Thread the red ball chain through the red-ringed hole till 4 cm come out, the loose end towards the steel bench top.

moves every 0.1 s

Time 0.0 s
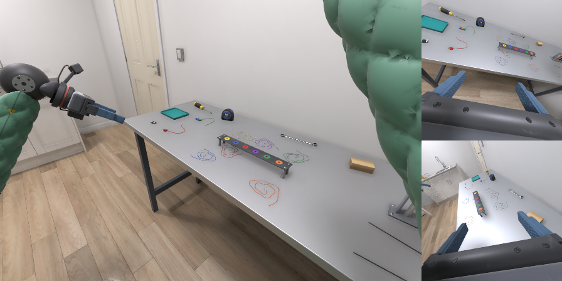C529 R621554340448542575584509553110e544472327 L424559383568558545562488422110e341624294

R501499499 L501498499
L502499499
L504499499500501501500
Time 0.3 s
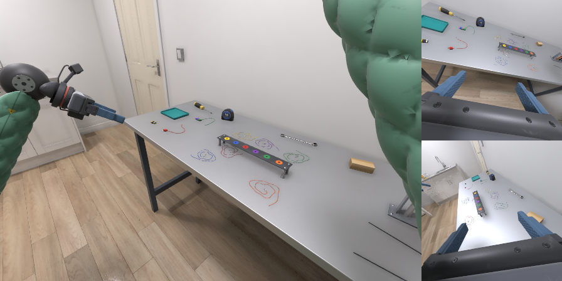C529 R621554340448542575584509553110e543472327 L425559383568558545562488422110e341624295

L511501500500502503500
L520504502501503506500
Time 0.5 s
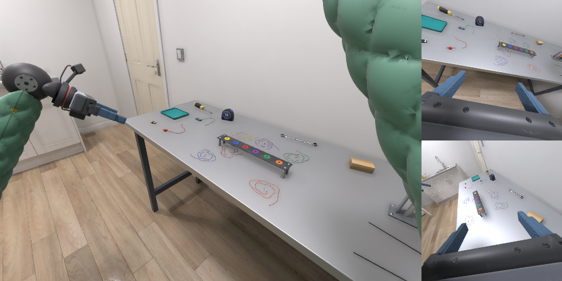C529 R621554340448542575584509553110e544472327 L426560384567559544561489422110e341623296

L530508504501505508500
L538511505501506511460
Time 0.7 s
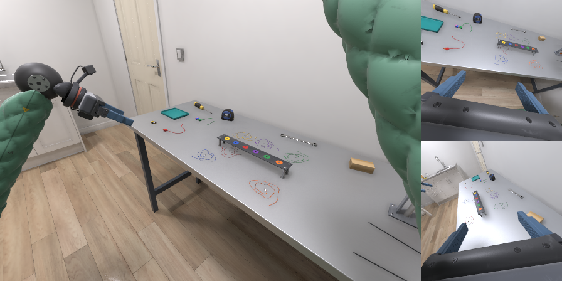C529 R621554340448542575584509553110e544472327 L432561385565563542559493419110e343622300

L543512506501507512460e523493532
L544511506501508512460e526493534
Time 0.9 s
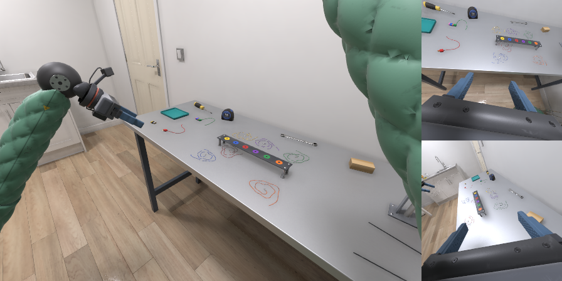C529 R621554340448542574584509553110e543472327 L441564386561568540555499417070e347620306

L546512506501508513460e528492535
L544512505501507513460e528491533
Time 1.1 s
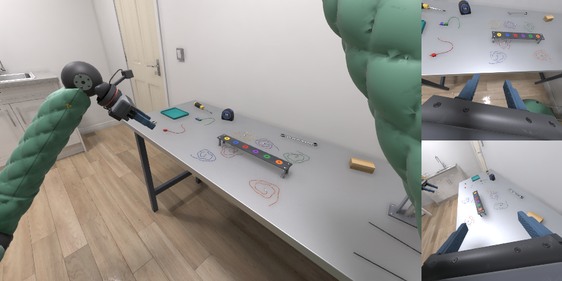C529 R621554340448542574584509553110e543472326 L450567388557574536550504413043e353617314

L545512505501507513470e530491532
L545512506500508512500e527486530
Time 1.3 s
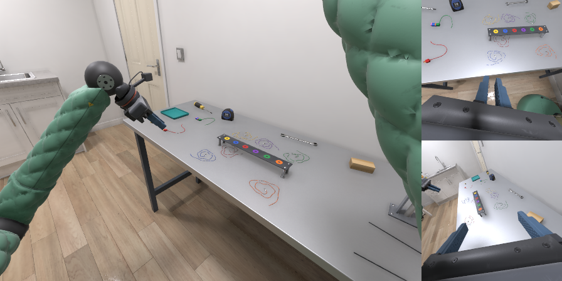C529 R621554340448542575584509553110e543472326 L460571389551579534544509411013e359615321

L544512506501508512500e519475527
L545512506501508513500e522475528
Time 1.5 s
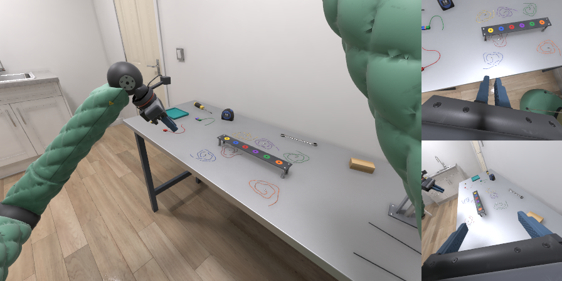C529 R621554340448542575584509553110e543472326 L470574391546583531538513408013e363610327

L544512506501507513500e523471528
L546512506501508512500e526471528
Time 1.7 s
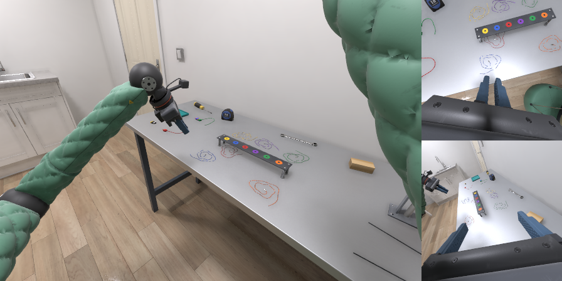C529 R621554340448542575584509553110e543472326 L479577393539587529531517406013e368604333

L545513507501507512500e529474527
L546516506501508512500e530470526
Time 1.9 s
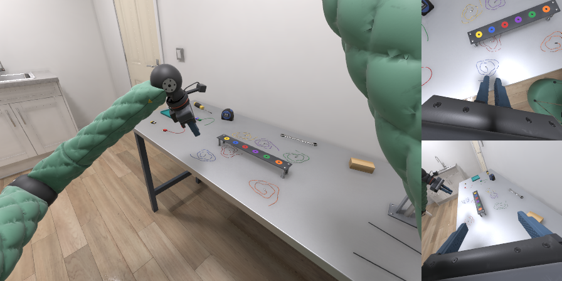C529 R621554340448542575584509553110e543472326 L489580395532591527524520405013e374597339

L544519506501508512500e531476523
L544522506501507512500e539482523
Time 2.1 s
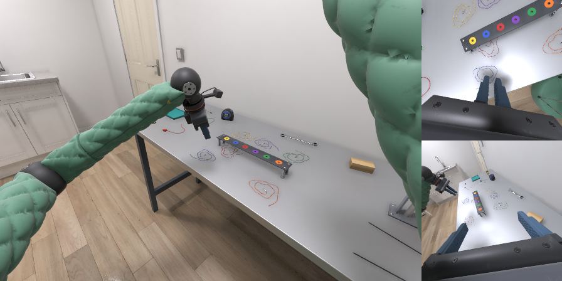C529 R621554340448542575584509553110e542472326 L495583396527593526518522404013e380591344

L542525506501507512500e534479520
L536524505501506510500e530482516
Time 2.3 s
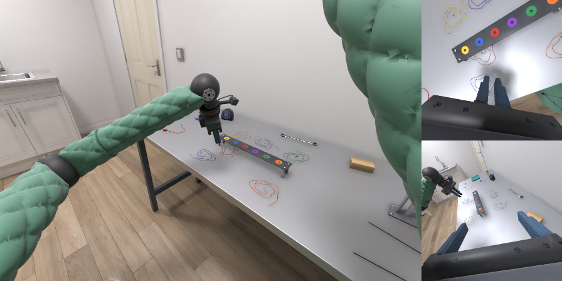C529 R621554339448542575584509553110e542472326 L507590398518595525509524403013e387586348

L527520503501505507500
L517516501501503504500
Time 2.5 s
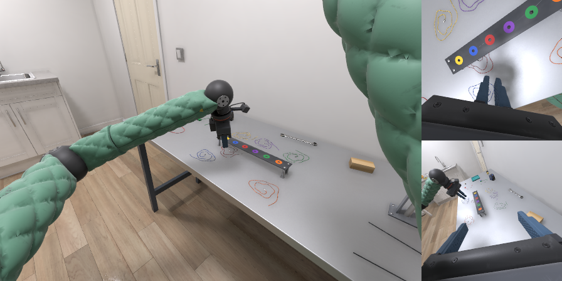C529 R621554339448542575584509553110e542472326 L513595399513596525504524403013e393584351

L508508501501501502500
L502503500
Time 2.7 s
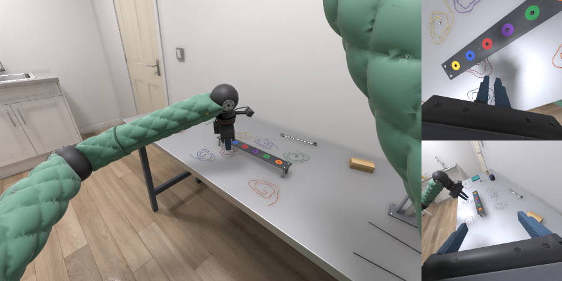C529 R621554339448542575584509553110e542472326 L516598399511596525502525403013e395584352

L500500499
hold
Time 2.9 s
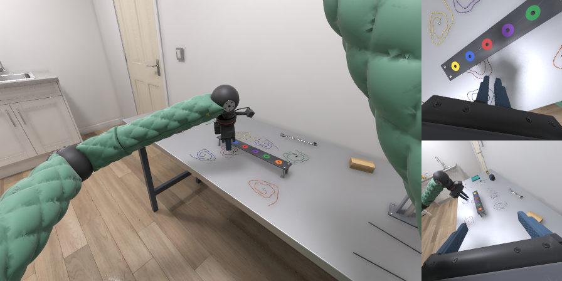C529 R621554339448542575584509553110e542472326 L516598399511596525502525403013e395584352

hold
hold
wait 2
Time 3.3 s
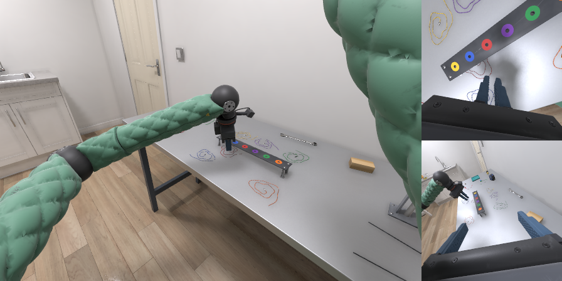C529 R621554339448542575584509553110e542472326 L516598399512596525502525403013e395584352

L498497498
hold
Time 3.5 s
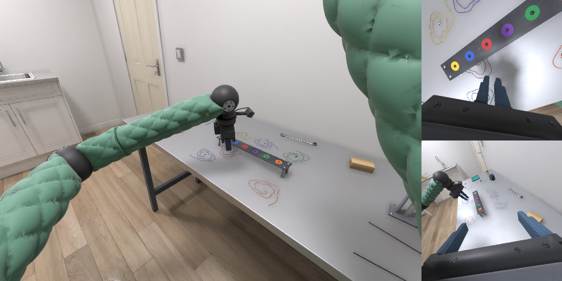C529 R621554339448542574584509553110e542472326 L516598399512596525502525403013e395584352

L498497499
hold
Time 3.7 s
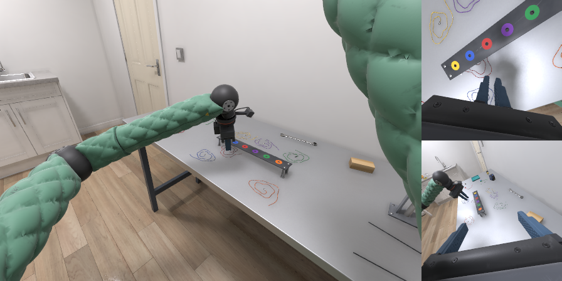C529 R621554339448542575584509553110e542472326 L515598399512596525503525403013e395584352

hold
L500503500495501502500
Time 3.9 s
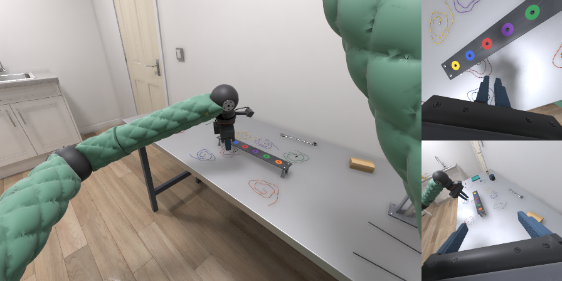C529 R621554339448542575584509553110e542472326 L515598399511596525502524403013e395584352

L501508502491501504500e511491505
L502518506487500506500e512479507
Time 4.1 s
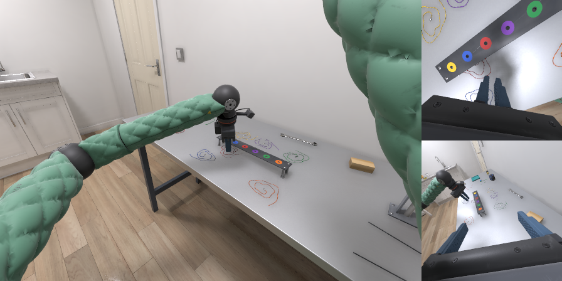C529 R621554339448542575584509553110e542472326 L516601400508598516501516401013e397583353

L502524508485499508500e515474508
L502523507487500506500e515487506
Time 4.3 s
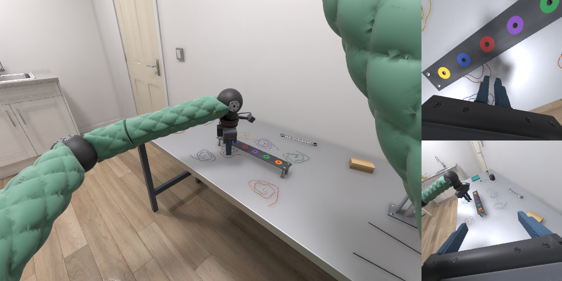C529 R621554339448542575584509553110e542472326 L516607402502600505501505400013e399577354

L501517504492500503500
L500512501
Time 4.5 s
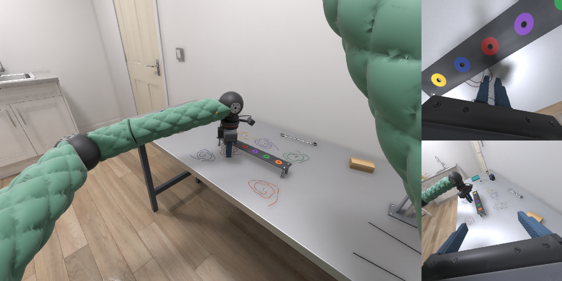C529 R621554339448542575584510553110e542472326 L516610403500600500501500400013e401576355

L499508499499500501500
L499505499
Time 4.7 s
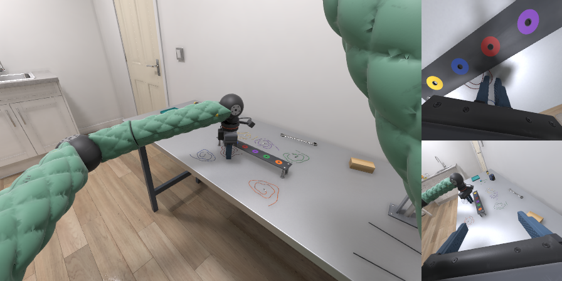C529 R621554339448542575584509553110e542472326 L516612403500600500501500400013e402577355

hold
L499500499
R499499499
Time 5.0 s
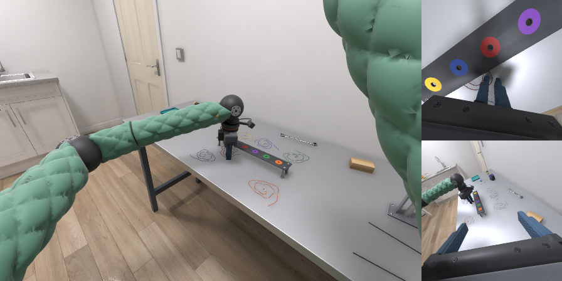C529 R621554339448542575584509553110e542472326 L516613403500600500501500400013e402577355

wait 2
L499500499
L499500499500500500487
hold
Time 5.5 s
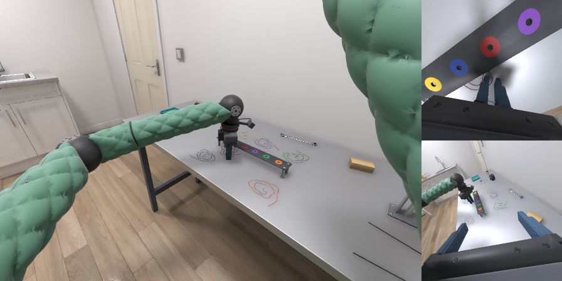C529 R621554339448542575584509553110e542472326 L516613403500600500501500400013e402577355

hold
L499501499
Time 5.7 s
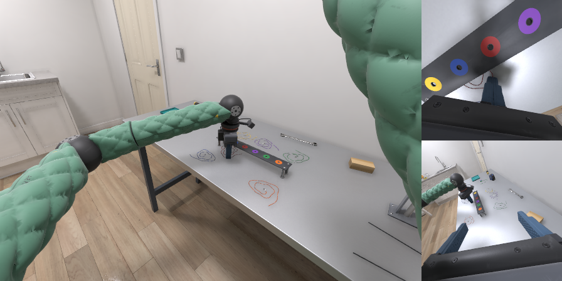C529 R621554339448542575584509553110e542472326 L516613403500600500501500400000e402577355

L500500499
L500497499
L500492499
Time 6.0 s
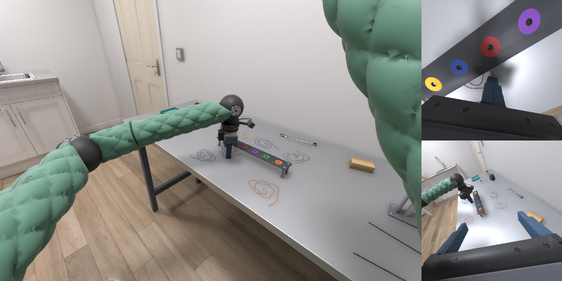C529 R621554339448542575584509553110e542472326 L517612403500600500501500400000e402577355

L499481499e502487502
L499472499e499472502
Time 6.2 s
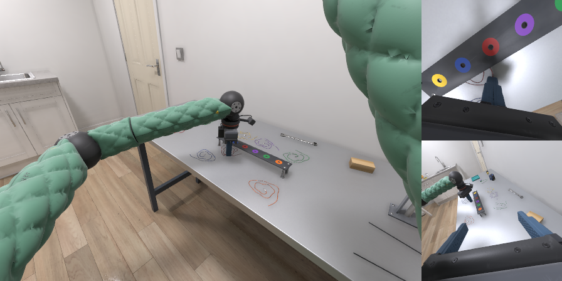C529 R621554339448542574584509553110e542472326 L516608403500600500501500400000e402574355

L499472499e501474502
L500478499e502487501
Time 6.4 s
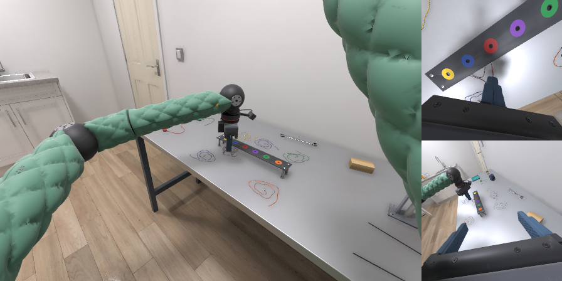C529 R621555339448542575584509553110e542472326 L516603403500600500501500400000e401568356

L500485499e503495501
L499488500
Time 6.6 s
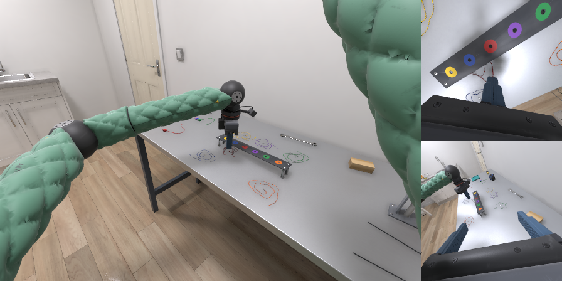C529 R621554339448542575584510553110e542472326 L516600403500600500501500400000e402565356

L499490499500500499500
L499491499500500498500
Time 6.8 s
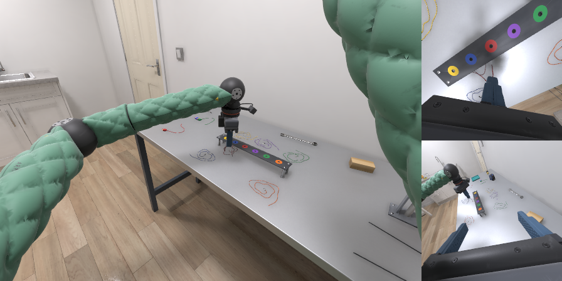C529 R621554339448542574584509553110e542472326 L516598403501600500501500400000e402564356

L499490499500500497500
L499486499500500496500
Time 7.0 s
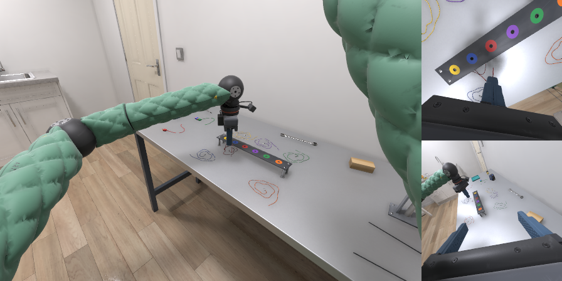C529 R621554339448542575584509553110e542472326 L516596403503600500501500400000e401564356

L500479499500500495500
L502474500500500495500
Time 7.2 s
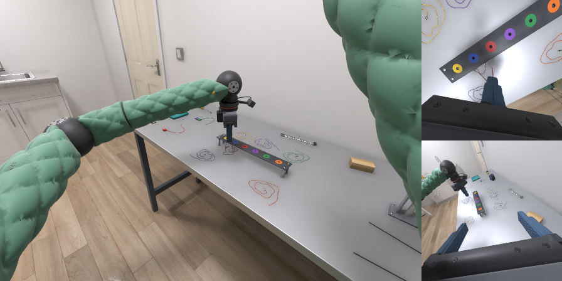C529 R621554339448542575584509553110e542472326 L517593403506600500501500400000e400563355

L505473501500500496500
L508477502500500496500
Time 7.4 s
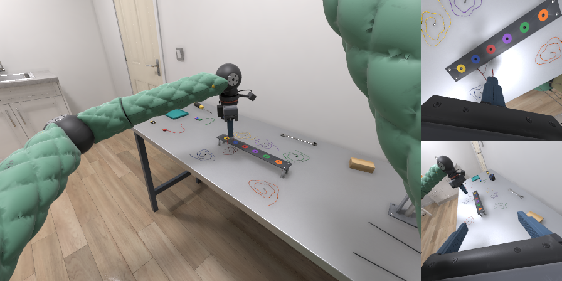C529 R621554339448542575584509553110e542472326 L518586404509600500501500400000e400561355

L511483504500500495500
L513491504500500495500
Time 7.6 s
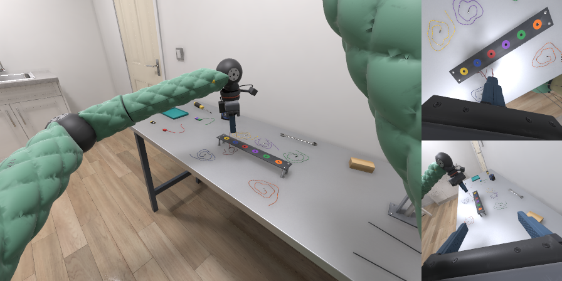C529 R621554339448542575584509553110e542472326 L521583405513599500501499400000e402561356

L514496504500500495500
L513498504501500496500
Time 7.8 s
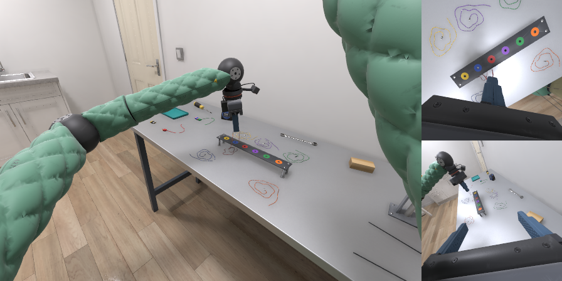C529 R621554339448542575584509553110e542472326 L524583406517599500501499400000e404561356

L510499503501500496500
L507499501500500497500
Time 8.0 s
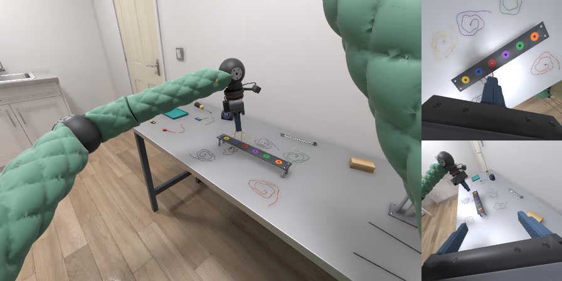C529 R621554339448542575584509553110e542472326 L526583407519598500501500400000e405562357

L504499501500500498500
L502498500
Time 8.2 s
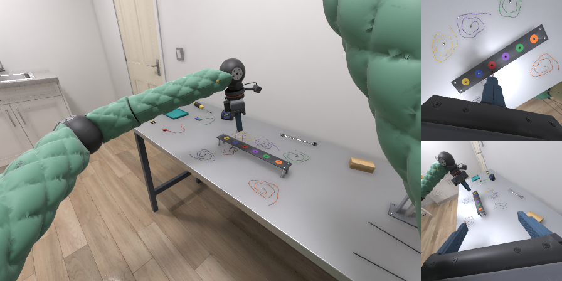C529 R621554339448542575584509553110e542472326 L527583407520598500501500400000e406563357

hold
hold
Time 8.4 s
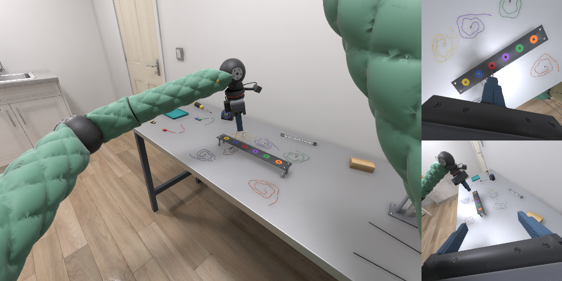C529 R621554339448542575584509553110e542472326 L527583407520598500501500400000e406562357

hold
hold
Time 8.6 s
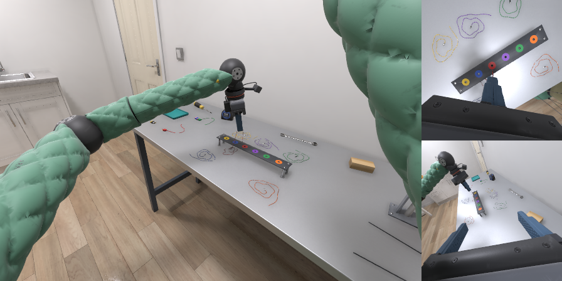C529 R621554339448542575584509553110e542472326 L527583407520598500501500400000e406562357

hold
hold
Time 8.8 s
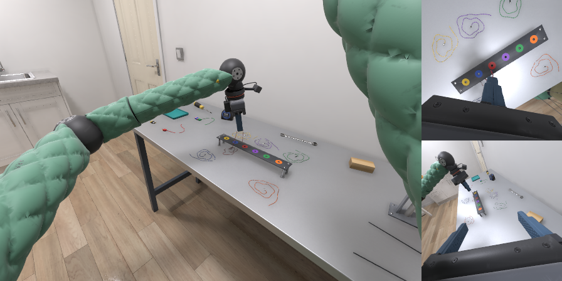C529 R621554339448542575584509553110e542472326 L527583407520598500501500400000e406562357

hold
hold
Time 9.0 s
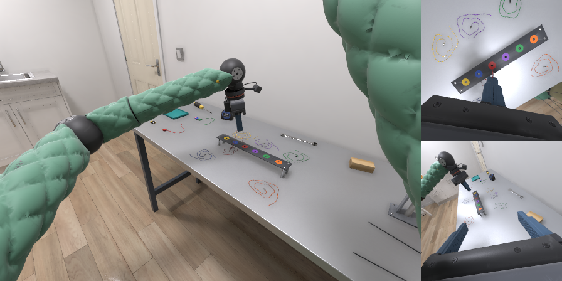C529 R621554339448542575584509553110e542472326 L527583407520598500501500400000e406562357

hold
hold
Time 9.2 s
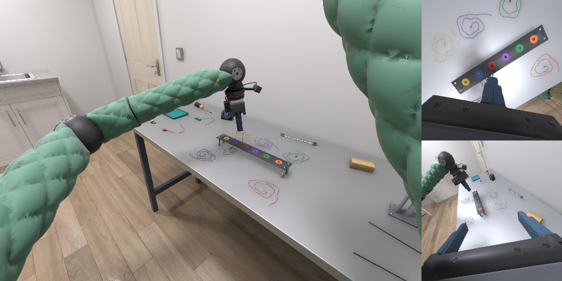C529 R621554339448542575584509553110e542472326 L527583407520598500501500400000e406562357

hold
hold
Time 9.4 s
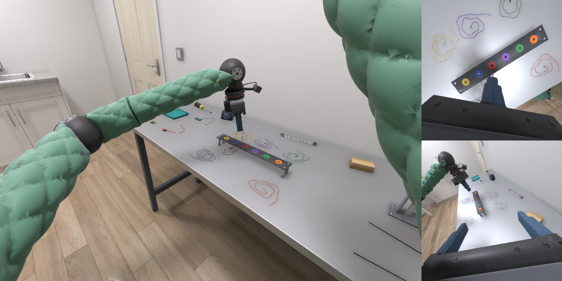C529 R621554339448542575584509553110e542472326 L527583407520598500501500400000e406562357

hold
hold
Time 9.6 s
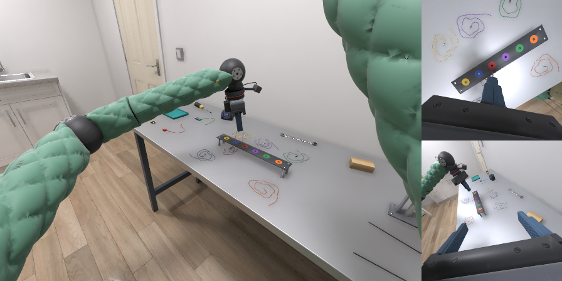C529 R621554339448542575584509553110e542472326 L527583407520598500501500400000e406562357

hold
hold
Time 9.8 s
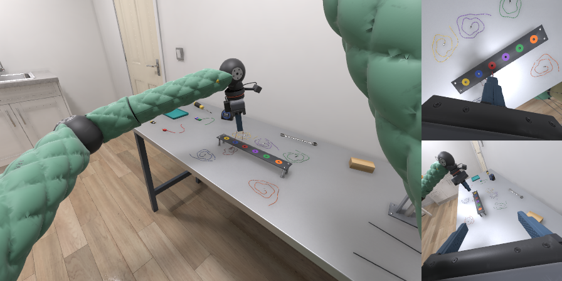C529 R621554339448542575584509553110e542472326 L527583407520598500501500400000e406562357

hold
hold
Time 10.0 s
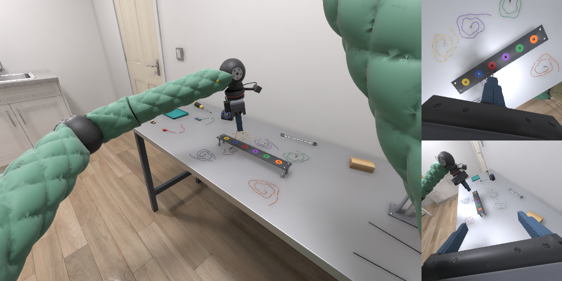C529 R621554339448542575584509553110e542472326 L527583407520598500501500400000e406562357

hold
hold
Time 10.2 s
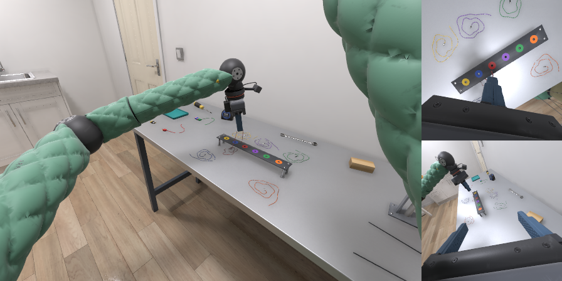C529 R621554339448542575584509553110e542472326 L527583407520598500501500400000e406562357

hold
hold
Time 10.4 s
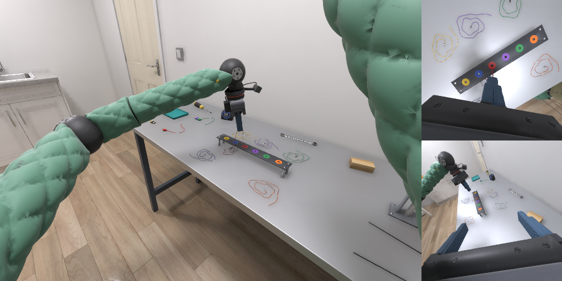C529 R621554339448542575584509553110e542472326 L527583407520598500501500400000e406562357

hold
hold
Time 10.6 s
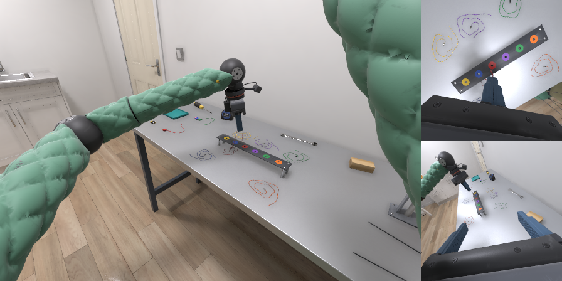C529 R621554339448542575584509553110e542472326 L527583407520598500501500400000e406562357

hold
hold
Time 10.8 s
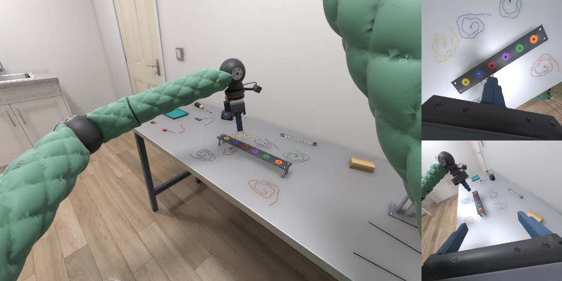C529 R621554339448542575584509553110e542472326 L527583407520598500501500400000e406562357

hold
hold
